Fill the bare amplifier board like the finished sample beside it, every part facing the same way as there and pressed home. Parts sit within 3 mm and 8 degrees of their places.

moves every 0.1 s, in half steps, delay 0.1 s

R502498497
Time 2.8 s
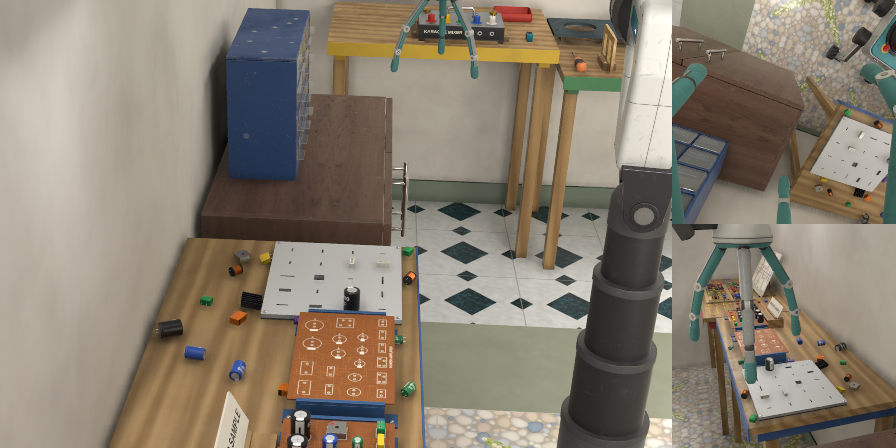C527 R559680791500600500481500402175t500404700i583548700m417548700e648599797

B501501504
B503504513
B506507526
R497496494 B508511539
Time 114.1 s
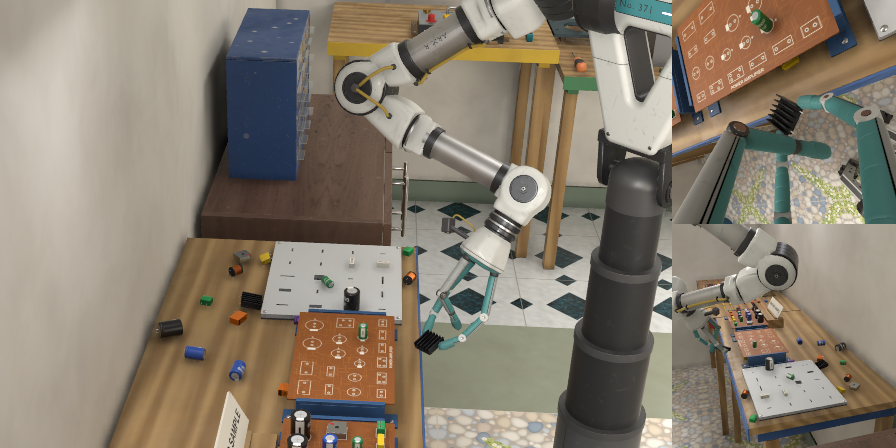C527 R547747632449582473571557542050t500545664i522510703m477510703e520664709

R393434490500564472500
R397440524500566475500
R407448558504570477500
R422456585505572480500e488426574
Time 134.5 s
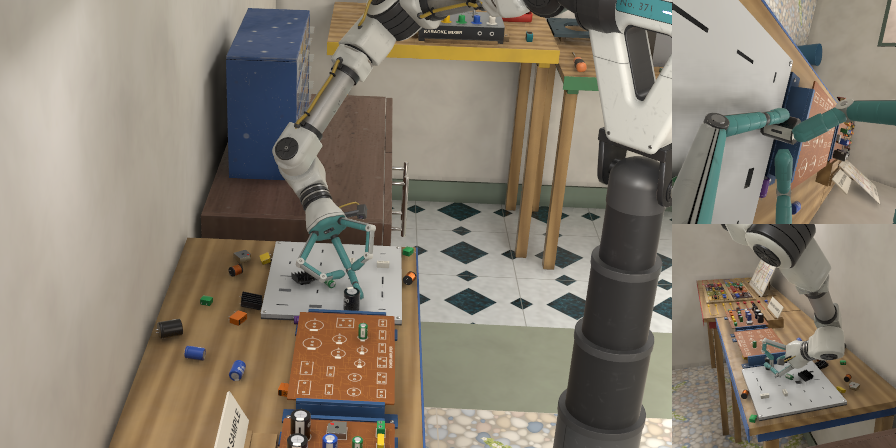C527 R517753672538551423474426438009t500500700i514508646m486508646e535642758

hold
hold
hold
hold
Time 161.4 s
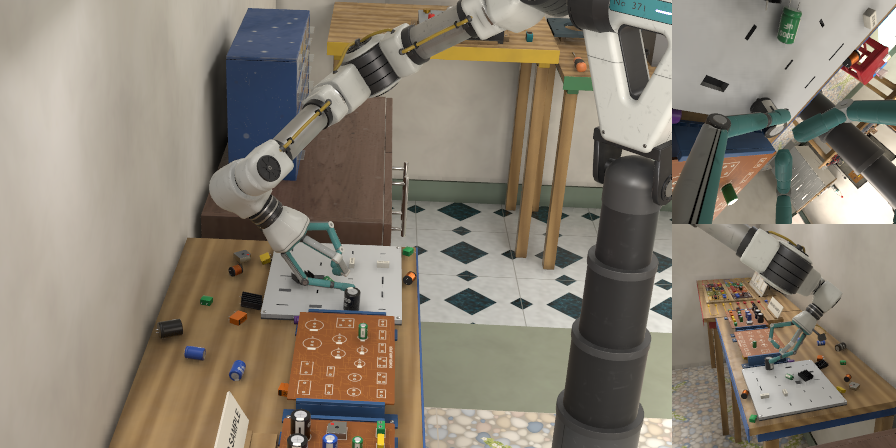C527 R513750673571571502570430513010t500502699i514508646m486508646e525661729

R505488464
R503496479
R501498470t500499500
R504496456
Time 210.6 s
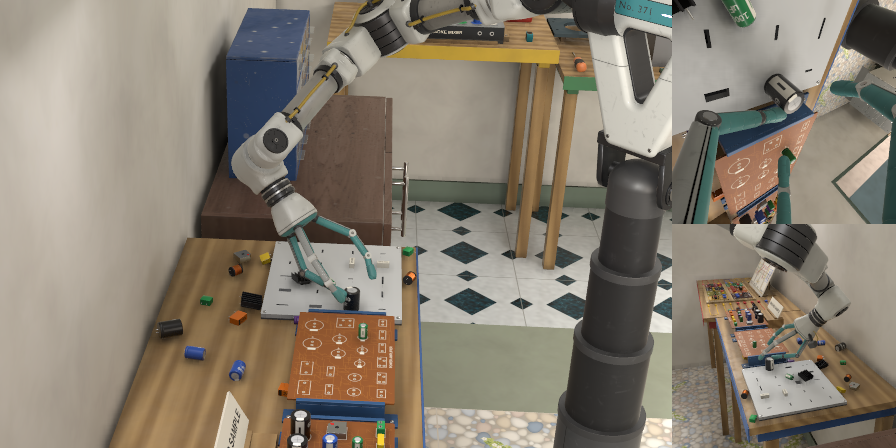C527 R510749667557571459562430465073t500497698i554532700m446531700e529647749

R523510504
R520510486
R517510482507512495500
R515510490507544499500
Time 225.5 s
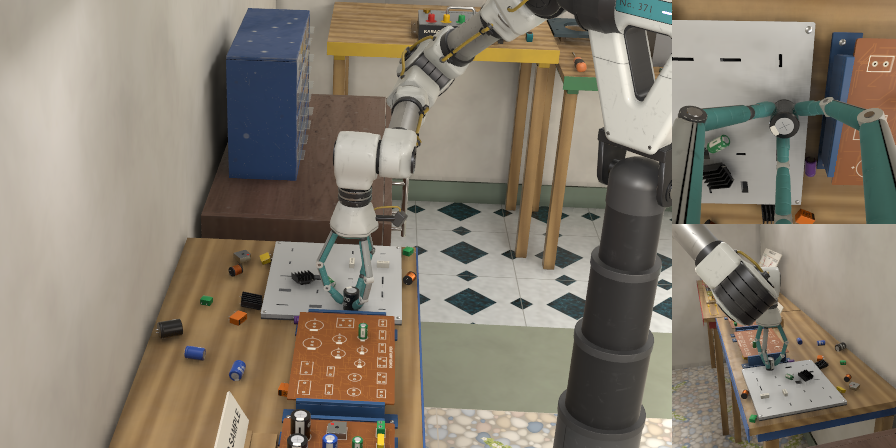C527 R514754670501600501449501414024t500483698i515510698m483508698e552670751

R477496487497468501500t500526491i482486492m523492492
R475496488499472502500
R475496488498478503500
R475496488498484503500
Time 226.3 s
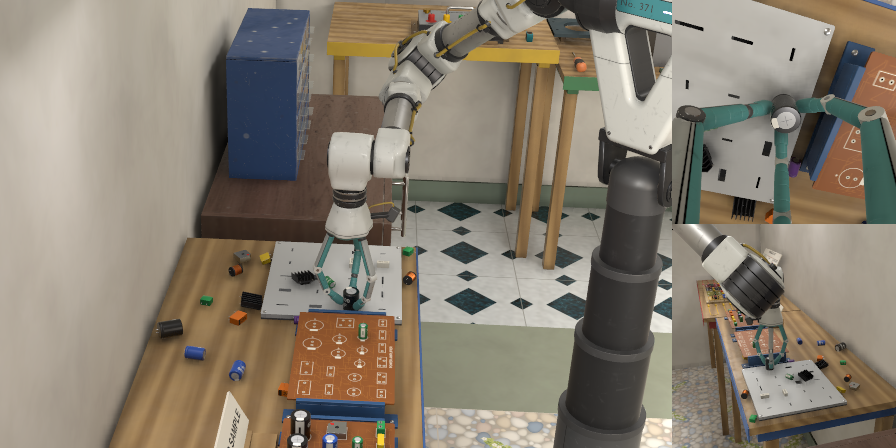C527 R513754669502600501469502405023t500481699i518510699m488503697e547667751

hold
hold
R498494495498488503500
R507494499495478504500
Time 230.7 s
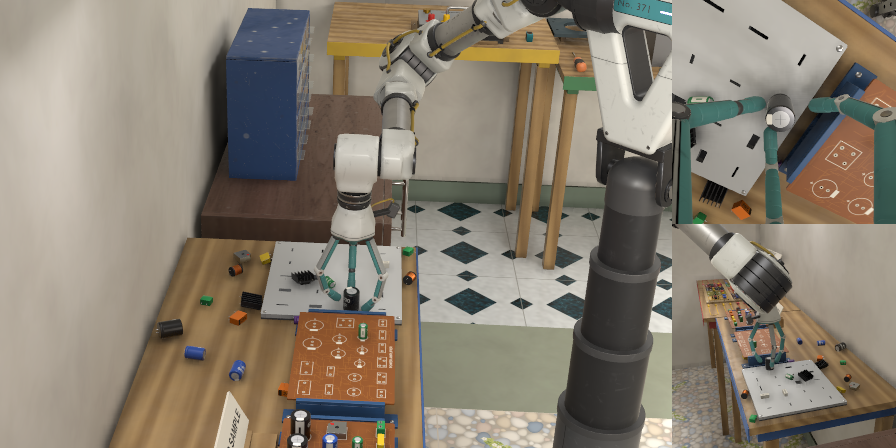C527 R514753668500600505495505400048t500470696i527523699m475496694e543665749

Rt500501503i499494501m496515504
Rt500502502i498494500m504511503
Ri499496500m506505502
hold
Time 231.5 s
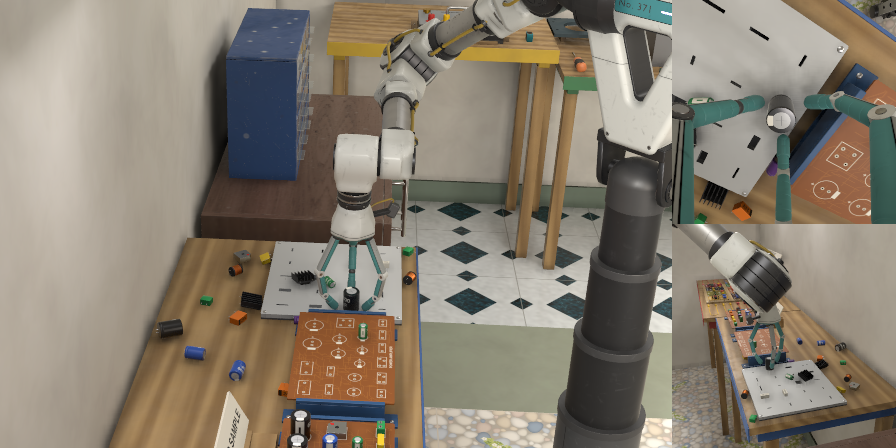C527 R514753668500600505495505400050t500469699i527516699m473515700e543665749

hold
R504496505493500501500
R504494509488500500500
R504494509
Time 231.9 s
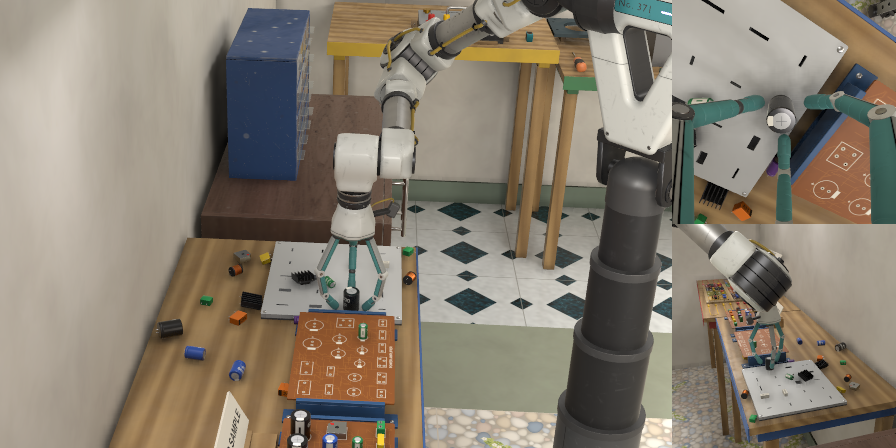C527 R514753668500600503495503400049t500469699i527516699m473516699e543665750

hold
hold
hold
hold
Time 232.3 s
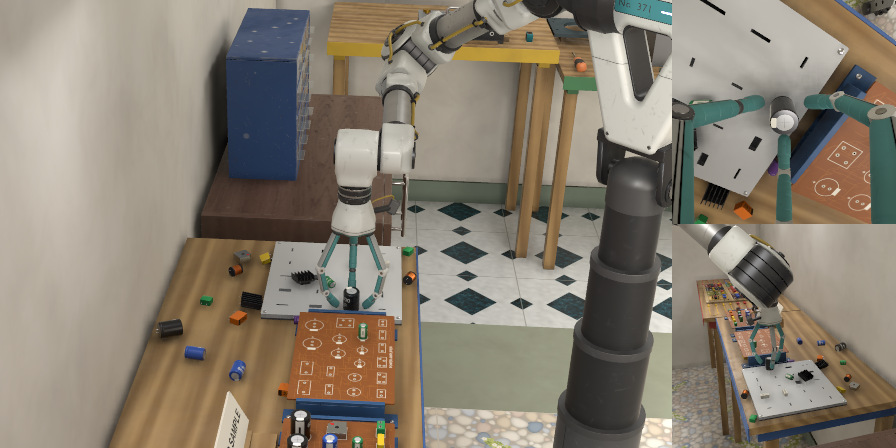C527 R514753669500600500495500400049t500469699i527516699m473516699e544662753

hold
Rt500512501i488493502m514492500
Rt500521496i478487493m522487493
Rt500522495i478487493m522487493
Rt500524492i479487491m522487491
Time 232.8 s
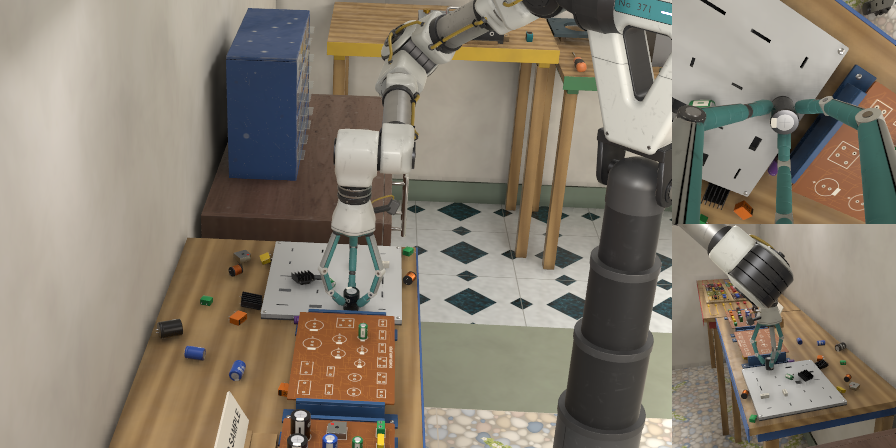C527 R514753669500600500495500400025t500481699i516510699m484509698e544662753

Rt500525491i480486491m522488491
Ri480485491
Ri480484491
hold
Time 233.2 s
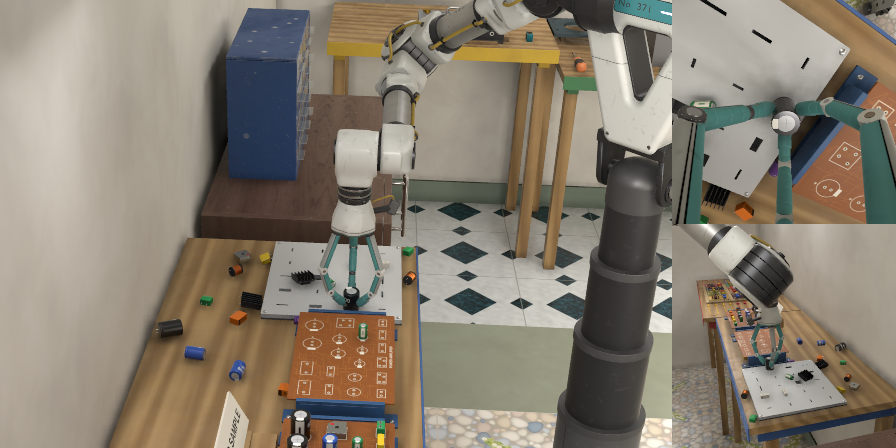C527 R514753669500600501495501400024t500483698i515511698m485510698e544662753

hold
R502496504493500501500
R503496506487502502500
R504496509487512502500
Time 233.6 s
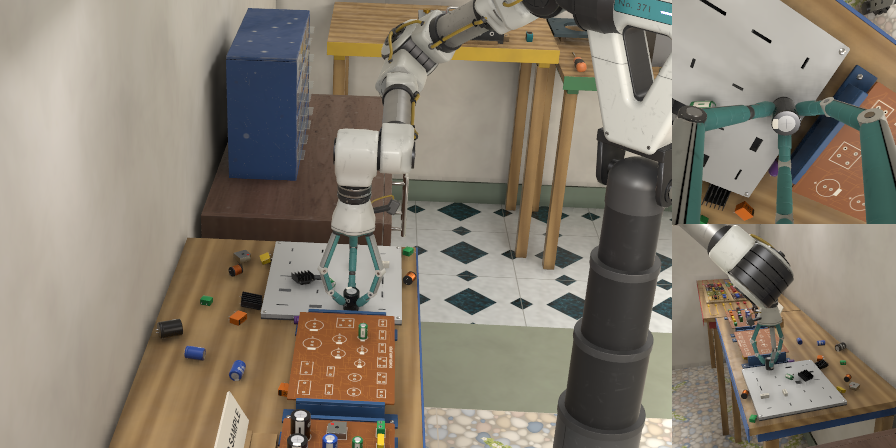C527 R514753669500600499495499400024t500483698i516512698m485510698e544661754

R503496506491522500500
R505496503494534499500
R505496498497540498500
R507496499499542497500
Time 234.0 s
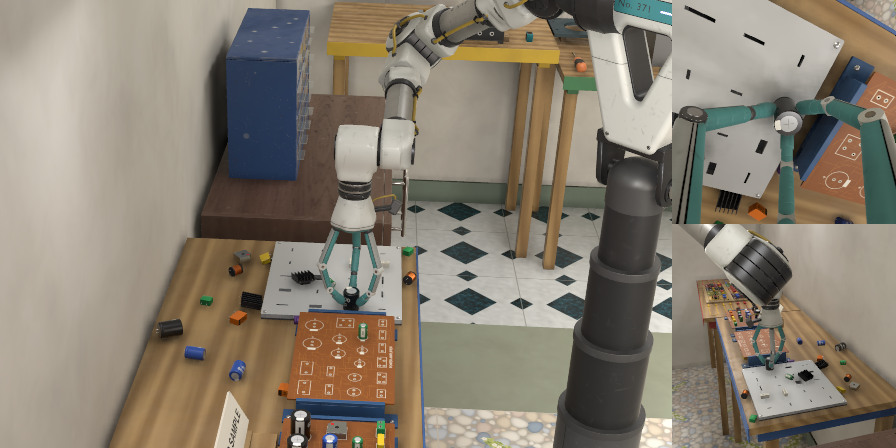C527 R514753670499600493481493402024t500484697i517511699m487512698e546659757

R508496498499538497500
R508496498499526497500
hold
hold
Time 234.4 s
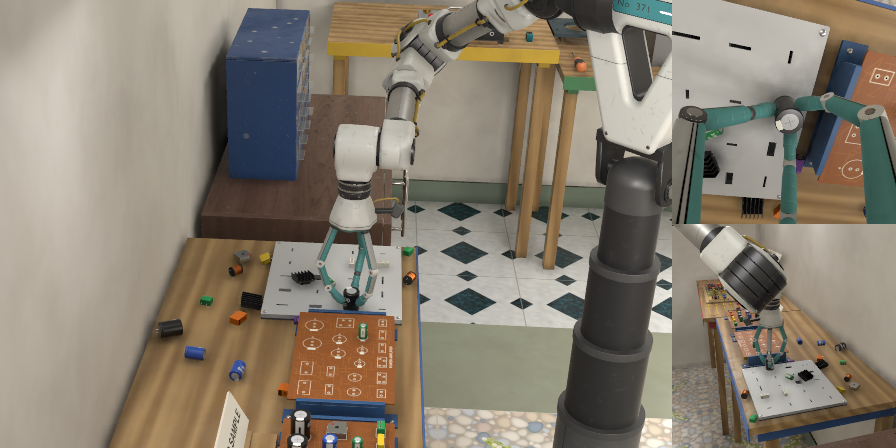C527 R513753670499600493462493408024t500485697i520508699m490514697e549661757

hold
R514496496
R516496495
R521496496
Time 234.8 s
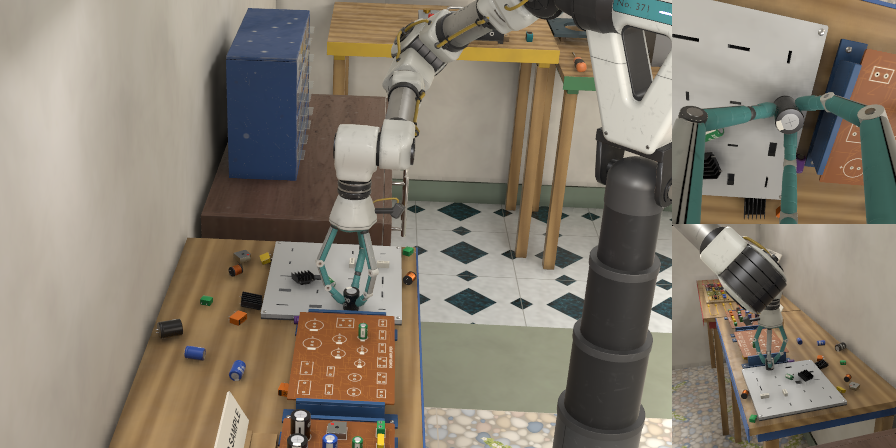C527 R513753670499600493461493408024t500485697i520508699m490515697e550662757

R523496497
R525496496
R525496496
R525496496
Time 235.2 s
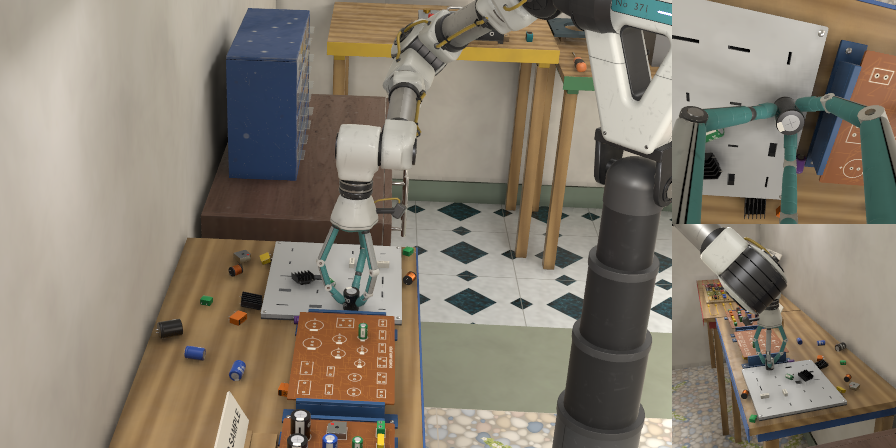C527 R514753670499600493461493408024t500486697i519509699m489515698e550662758

hold
hold
Rt500519493i482485491m523480489
Ri483486492m525480489
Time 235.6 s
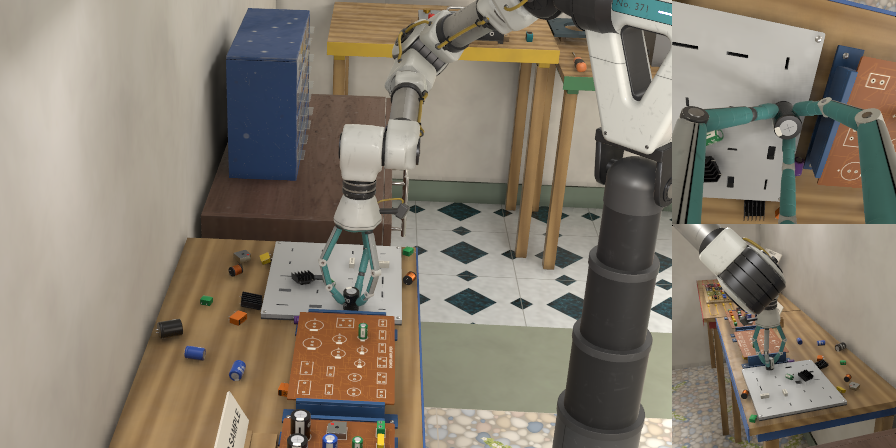C527 R515753670499600493461493408023t500487697i514510699m483516699e550662758

Rm527481488
Rm526481489
Rt500518493i484486492
R511496501498504499500m527481488
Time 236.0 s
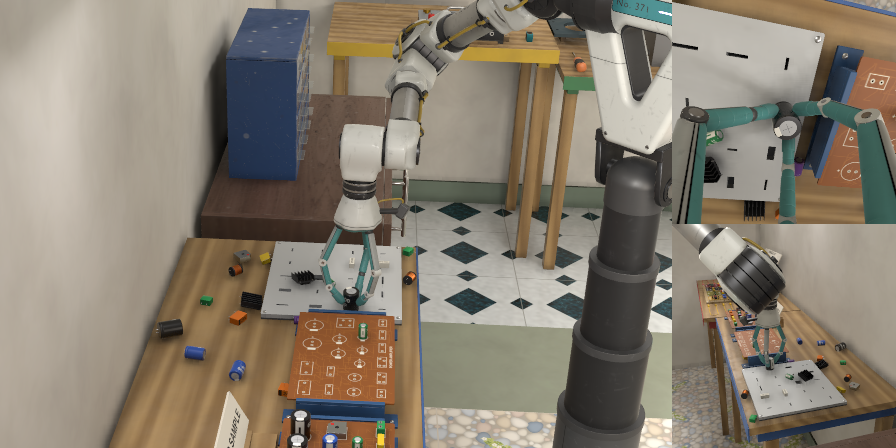C527 R515753670499600493461493408023t500487697i514509698m483516699e550662758

R508498509495514497500
R504498514493524496500
R503498515491536495500
R499496513494542494500t500516494i482486492m525478488
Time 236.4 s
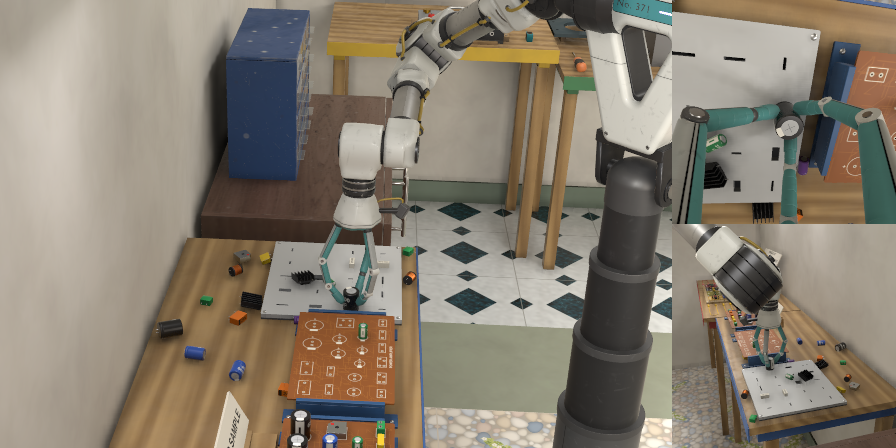C527 R515753670499599490452491413023t500488696i515509699m485519699e552662759

R500496509496546495500m522477489
R499496506500544496500i479489491m520476490
R500496504500538496500i477492491m517475490
R501496503502528497500i476494491m514474491
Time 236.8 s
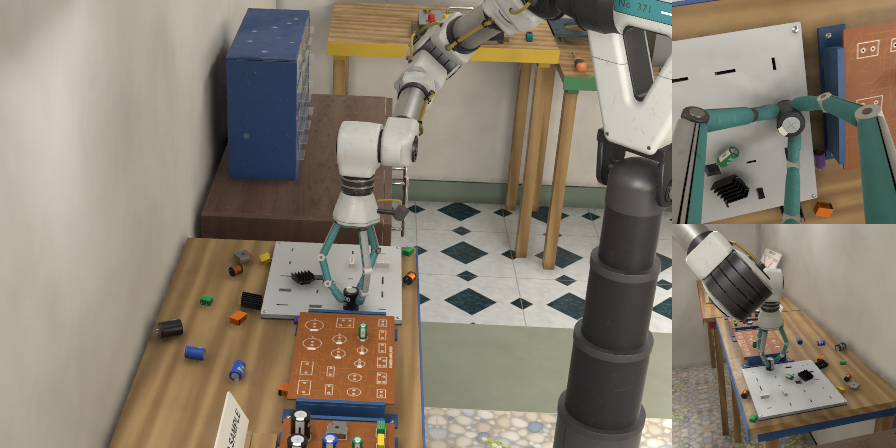C527 R515753671499599487432490428023t500488696i519505699m490520698e557664760

R501496503501516498500
hold
hold
hold
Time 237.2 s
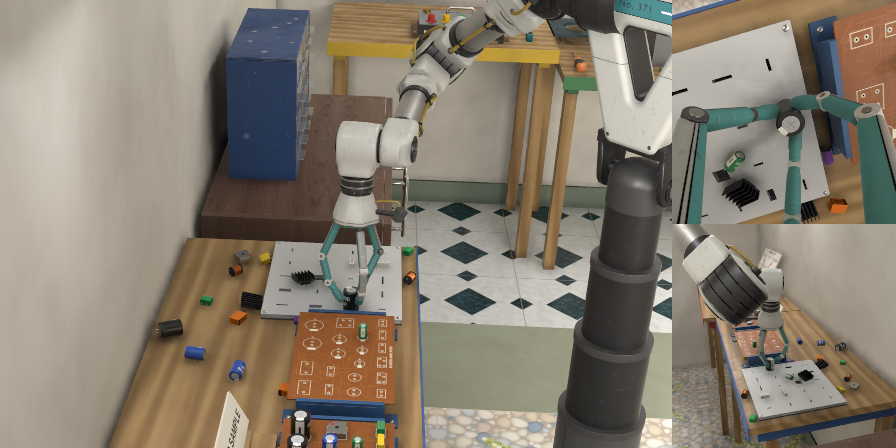C527 R515753671500599488425491434023t500488696i519504698m491520697e558666760

Rt500485500i516509501m485509501
Rt500487499i523513504m478513504
Rt500487499i523514504m478515504
Rt500486502i522515501m475511502
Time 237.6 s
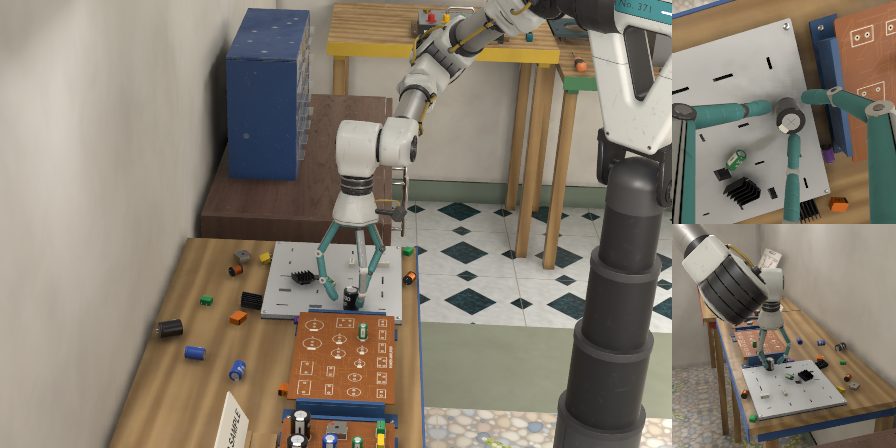C527 R515753672499599488425491434054t500476695i536514701m475529700e558666760

Rt500490503i515513498m478503499
Rt500493503i512512497m480500498
Rt500499502i506508498m489498498
Ri510512498m495498499
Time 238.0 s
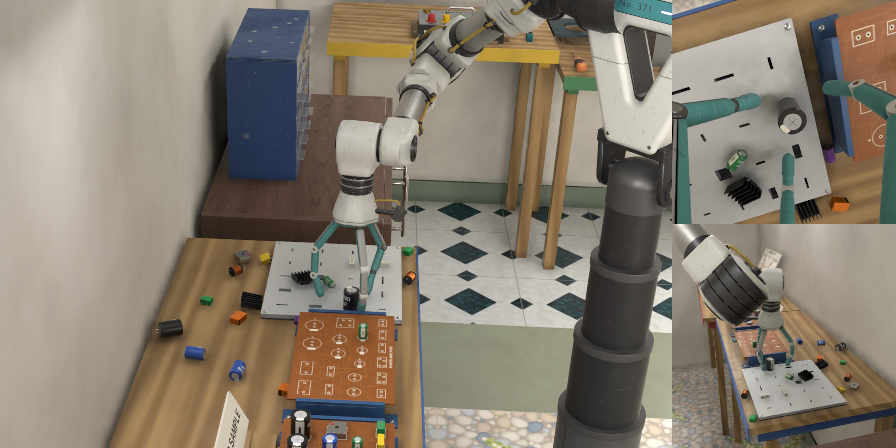C527 R515753672499599488425492435089t500465698i550526700m449534700e558666760

Ri513516497
Ri516519497
Ri519520496
Ri518519497
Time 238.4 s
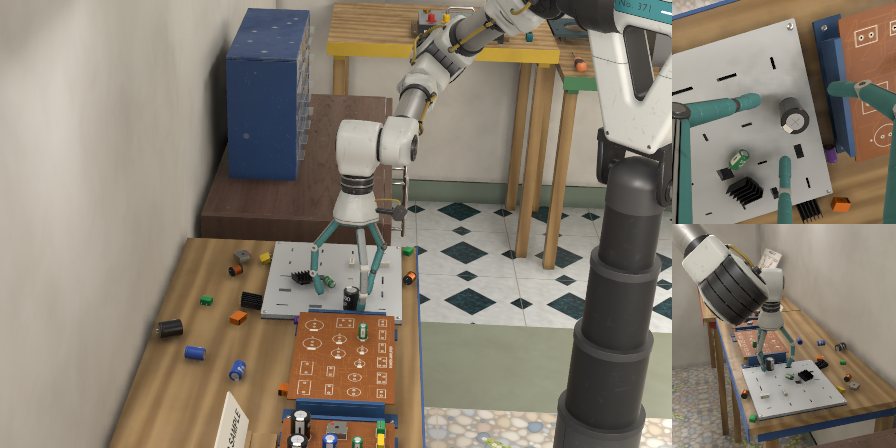C527 R515753672500599488425492434092t500465699i552530699m446532699e558666760

Ri517517497
Ri516515498
Ri515513499
R500492491496498502500i514511499
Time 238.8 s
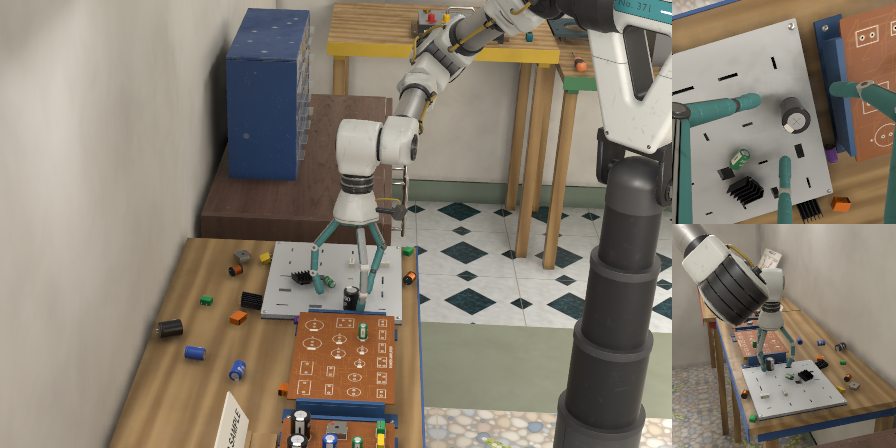C527 R515753673500599488425492434093t500465699i552531698m446532699e558666760

R502480492489490503500i514509500
R505470491478480506500i514508500e520466537
R510464490467468509500i514507500e537454553
R516466493457456515500i496496501e555446561
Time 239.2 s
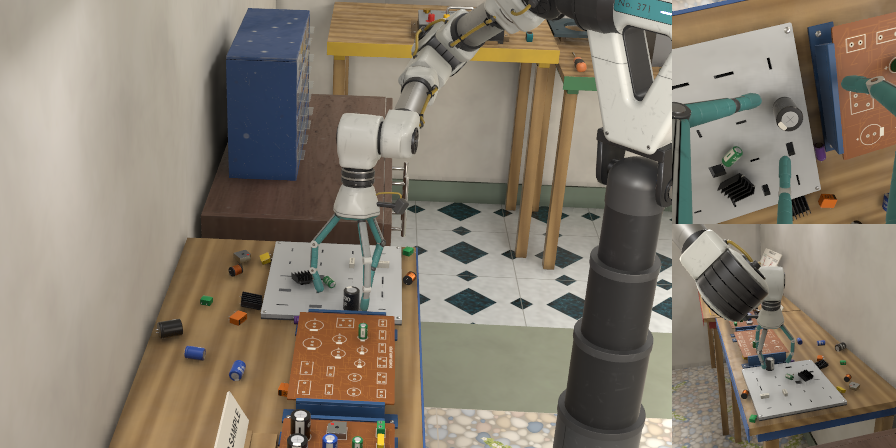C527 R515750671499598480431485430103t500465699i565539699m446532699e560663763

R520470493447448521500t500499500i490493501m500499500
R521476491441446527500i489494500
R519484490439446534500
R517492491442452538500
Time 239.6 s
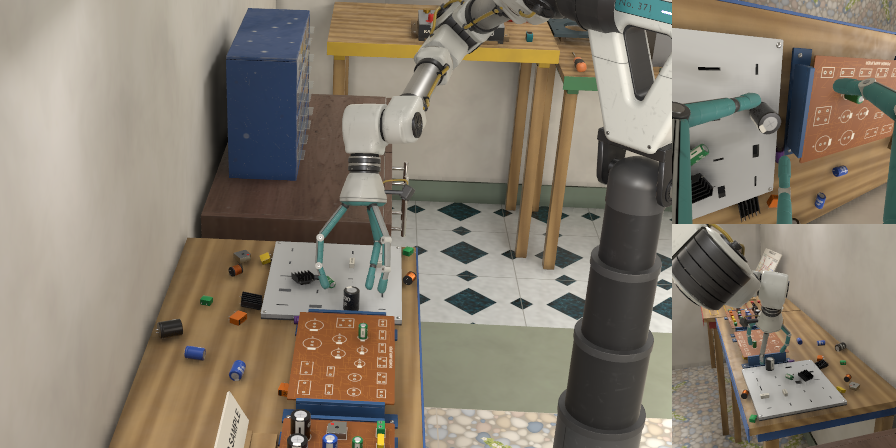C527 R518745667498587450457455422096t500464699i556532699m446532699e569654773

R514500492448458539500i499499500e526468524
R507504495457468535500e529498510
R505508496464476530500e532520500
R501506494476484523500
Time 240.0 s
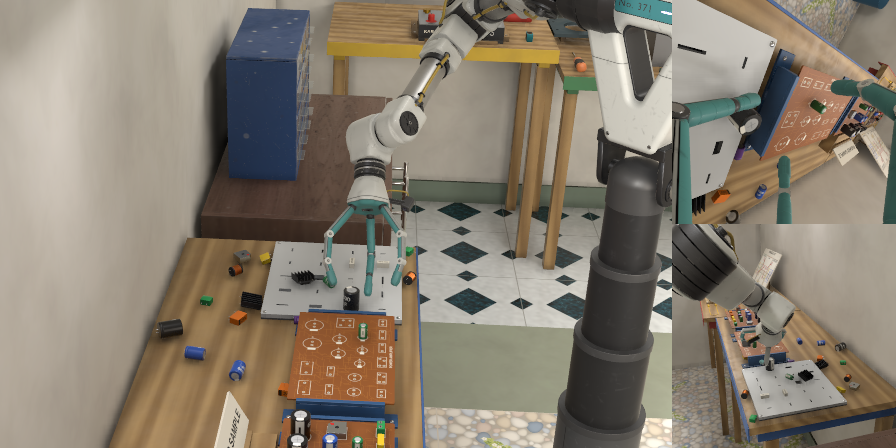C527 R520744665497568427487427433095t500464699i555531699m446532699e576648778

R497502494486490513500
R491500495
R483498497
R478498499
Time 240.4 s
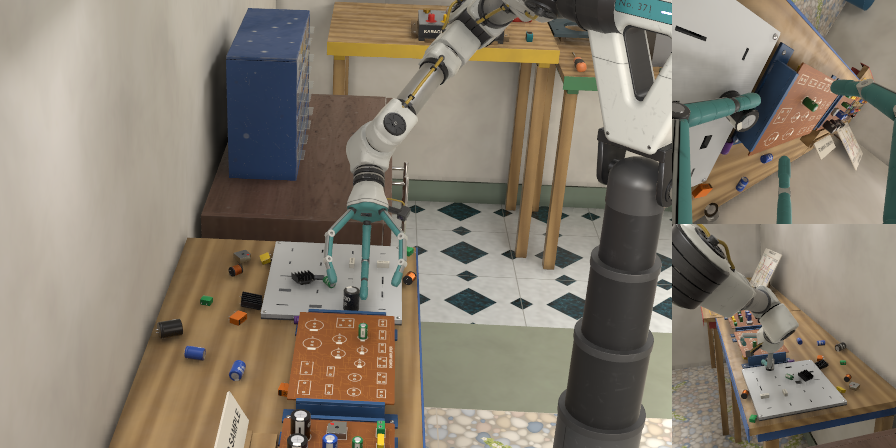C527 R519744664496561421497421439095t500464699i554531699m446532699e579651777

R473496499
R466496499
R459496500
R452496500t500501501
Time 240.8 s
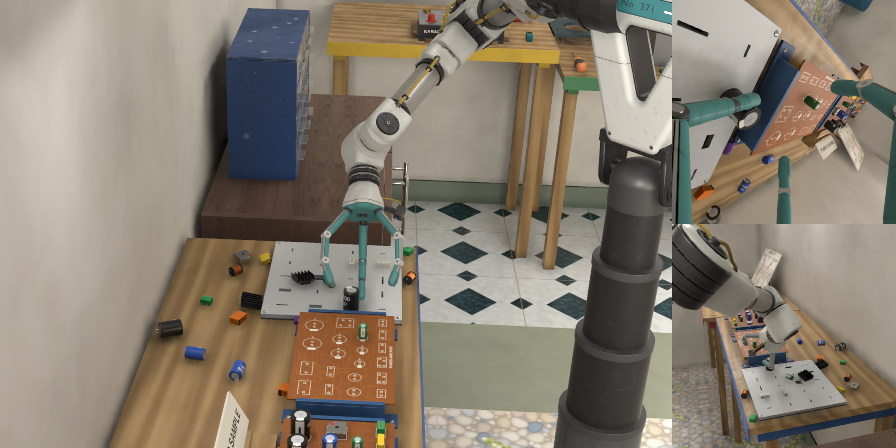C527 R518744664498561421494421439095t500464699i554531699m446532699e577652776

R445496499
R443496500
R443496500
R443496500m499500500
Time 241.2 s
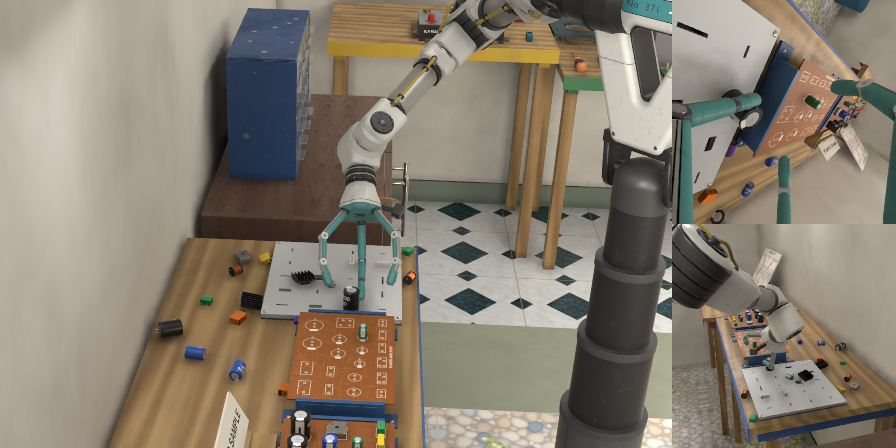C527 R518744664500561421491421439094t500465700i554531699m446532699e575653775

Rt500500499
R443494500499498518500t500500498
Rt500500498
hold
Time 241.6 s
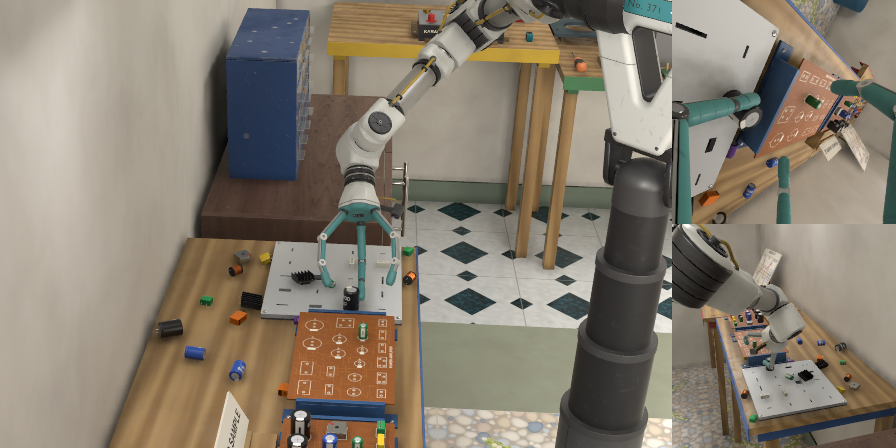C527 R517745664500561421490421439095t500463699i554531699m446532699e574653775

Rt500502500
Rt500504501
Rt500505502
Rt500506502
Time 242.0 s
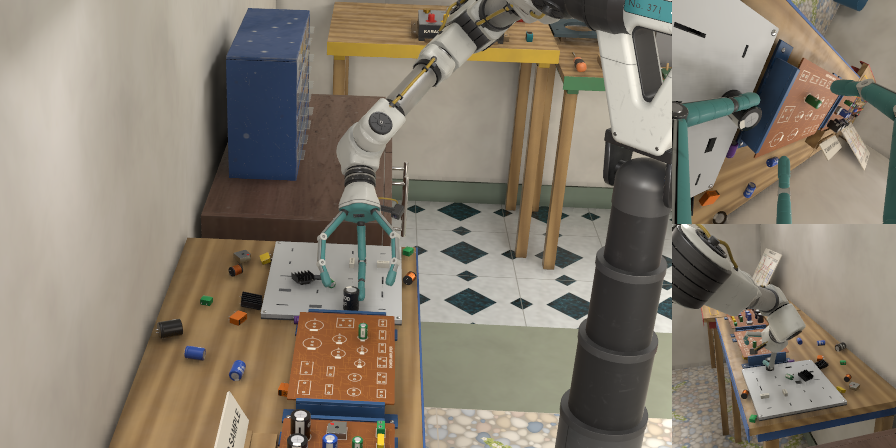C527 R517745664500561421489421439095t500463699i554531699m446532699e574653775

hold
Rt500506499
Rt500506497
Rt500505496
